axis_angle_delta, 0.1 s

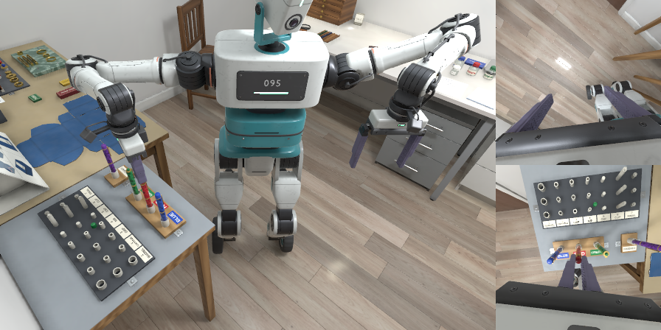R 318 -380 182, 0 1 -100, -87 -50 -1, 15. L 327 295 242, 0 0 -100, 0 -100 0, 128. Base. Camera 919 -120 831, -70 6 -71, 4 100 4

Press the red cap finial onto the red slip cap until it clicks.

right position: 0.0 0.0 -0.1; rotation: -0.09 -0.38 0.92 0.1; gripper: 0.0
left position: 0.0 0.0 0.0
base: 0.0 0.0 0.0
